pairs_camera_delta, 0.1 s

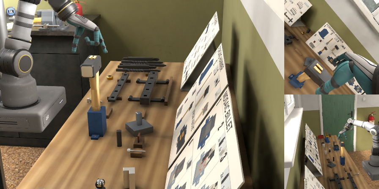R -160 -136 1236, 2 93 36, 99 3 -14, 61, tips 13 -11 103, 13 89 104, 5 37 62. Camera 1396, -2 -93 -36

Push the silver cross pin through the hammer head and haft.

position x=-1 y=+0 z=-3 rotation rx=-0.6 ry=-1.4 rz=-0.5 grip=-5 thumb thumb_x=-1 thumb_y=+7 thumb_z=+1 index index_x=+0 index_y=-3 index_z=+1 middle middle_x=+1 middle_y=+0 middle_z=+0
